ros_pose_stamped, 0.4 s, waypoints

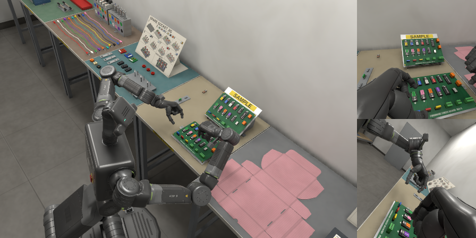R 500 38 151, -13 40 -91, -30 86 42, 0, tips 21 44 80, 17 47 124, 6 44 74, -10 40 66, -22 38 60. L 432 191 146, 25 -56 -79, -91 -40 0, 34, tips 15 -13 125, 15 -81 126, 6 -44 72, -10 -41 62, -22 -39 56. Base. Camera -55 -916 1346, 29 65 -70, 93 -36 5
right_pose: {position: {x: 0.4998, y: 0.0382, z: 0.1505}, orientation: {x: 0.161, y: -0.963, z: -0.213, w: 0.033}}
right_gripper: {position: 0.0000}
right_thumb: {thumb_x: 0.0212, thumb_y: 0.0441, thumb_z: 0.0802}
right_index: {index_x: 0.0173, index_y: 0.0473, index_z: 0.1243}
right_middle: {middle_x: 0.0060, middle_y: 0.0437, middle_z: 0.0745}
right_ring: {ring_x: -0.0104, ring_y: 0.0398, ring_z: 0.0660}
right_little: {little_x: -0.0225, little_y: 0.0385, little_z: 0.0601}
left_pose: {position: {x: 0.4316, y: 0.1912, z: 0.1459}, orientation: {x: 0.792, y: -0.516, z: 0.274, w: 0.177}}
left_gripper: {position: 0.0342}
left_thumb: {thumb_x: 0.0152, thumb_y: -0.0132, thumb_z: 0.1246}
left_index: {index_x: 0.0153, index_y: -0.0808, index_z: 0.1256}
left_middle: {middle_x: 0.0063, middle_y: -0.0440, middle_z: 0.0717}
left_ring: {ring_x: -0.0103, ring_y: -0.0409, ring_z: 0.0618}
left_little: {little_x: -0.0216, little_y: -0.0392, little_z: 0.0559}
base: {forward: 0.0000, left: 0.0000, turn_left: 0.000}

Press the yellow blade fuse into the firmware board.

right_pose: {position: {x: 0.5175, y: 0.0000, z: 0.1716}, orientation: {x: 0.161, y: -0.963, z: -0.212, w: 0.034}}
right_thumb: {thumb_x: 0.0216, thumb_y: 0.0443, thumb_z: 0.0807}
right_index: {index_x: 0.0172, index_y: 0.0476, index_z: 0.1246}
right_middle: {middle_x: 0.0059, middle_y: 0.0434, middle_z: 0.0747}
right_ring: {ring_x: -0.0104, ring_y: 0.0398, ring_z: 0.0659}
right_little: {little_x: -0.0224, little_y: 0.0385, little_z: 0.0600}
left_pose: {position: {x: 0.4149, y: 0.2283, z: 0.1718}, orientation: {x: 0.790, y: -0.519, z: 0.273, w: 0.179}}
left_gripper: {position: 0.0716}
left_thumb: {thumb_x: 0.0151, thumb_y: 0.0125, thumb_z: 0.1227}
left_index: {index_x: 0.0151, index_y: -0.1056, index_z: 0.1238}
left_middle: {middle_x: 0.0063, middle_y: -0.0440, middle_z: 0.0742}
left_ring: {ring_x: -0.0103, ring_y: -0.0407, ring_z: 0.0646}
left_little: {little_x: -0.0208, little_y: -0.0383, little_z: 0.0581}
base: {forward: 0.0001, left: -0.0002, turn_left: 0.000}
